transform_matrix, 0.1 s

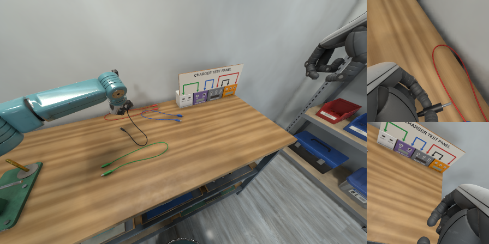R 442 -322 346, -24 4 -97, 97 -4 -24, 11, tips 17 29 106, 17 66 108, 6 43 74. L 661 274 102, 67 -27 -69, 22 -82 53, 1, tips 19 -35 106, 19 -56 107, 6 -45 64. Base. Head 0 43. Camera 169 0 474, 73 0 -68, 0 -100 0
right matrix: 0.044 0.970 -0.240 0.442 0.999 -0.036 0.036 -0.322 0.026 -0.241 -0.970 0.346; gripper: 0.011; thumb: 0.017 0.029 0.106; index: 0.017 0.066 0.108; middle: 0.006 0.043 0.074
left matrix: 0.710 0.221 0.668 0.661 0.506 -0.820 -0.267 0.274 0.489 0.528 -0.694 0.102; gripper: 0.001; thumb: 0.019 -0.035 0.106; index: 0.019 -0.056 0.107; middle: 0.006 -0.045 0.064
base: 0.000 0.000 0.000
head: 0.000 0.750

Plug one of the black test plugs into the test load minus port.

right index: 0.018 0.065 0.107; middle: 0.006 0.044 0.075
left matrix: 0.711 0.220 0.668 0.661 0.506 -0.820 -0.268 0.273 0.489 0.528 -0.694 0.102; gripper: 0.000; thumb: 0.018 -0.038 0.105; index: 0.019 -0.053 0.106; middle: 0.007 -0.045 0.064
